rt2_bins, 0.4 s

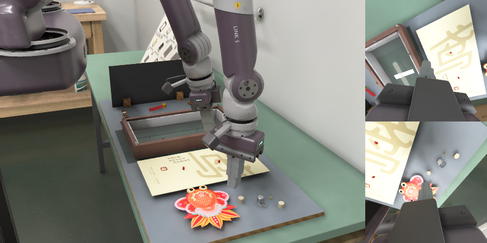R 413 -259 78, -1 1 -100, 60 -80 -1, 0. L 452 -32 94, 22 1 -98, -54 -83 -13, 0. Base. Camera 100 -819 524, 30 85 -44, 94 -33 0

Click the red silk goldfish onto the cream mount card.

0 131 85 121 128 127 162 255 78 76 121 115 146 231 255 128 128 128
